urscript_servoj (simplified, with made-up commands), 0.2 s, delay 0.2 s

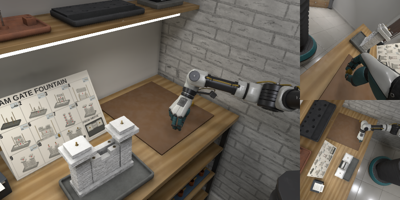R joints 13 57 75 90 -82 -74, 403 -502 877, 0 0 -100, 50 87 0, 9, tips 16 35 124, 24 58 125, 6 60 125, -10 41 57, -22 41 52. Torso joints 390. Base. Camera 464 343 1575, 8 -82 -56, -99 -14 6
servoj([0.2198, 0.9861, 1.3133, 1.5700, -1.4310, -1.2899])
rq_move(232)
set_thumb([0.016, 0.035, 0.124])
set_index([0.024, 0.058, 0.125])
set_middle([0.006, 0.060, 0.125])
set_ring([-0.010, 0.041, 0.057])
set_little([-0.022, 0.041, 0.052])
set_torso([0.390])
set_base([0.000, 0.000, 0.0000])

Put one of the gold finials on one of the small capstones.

servoj([0.2342, 0.9829, 1.3319, 1.5628, -1.4410, -1.2575])
rq_move(255)
set_thumb([0.016, 0.045, 0.121])
set_index([0.023, 0.053, 0.124])
set_middle([0.006, 0.054, 0.123])
set_ring([-0.010, 0.043, 0.056])
set_little([-0.021, 0.041, 0.052])
set_base([0.000, 0.000, -0.0002])
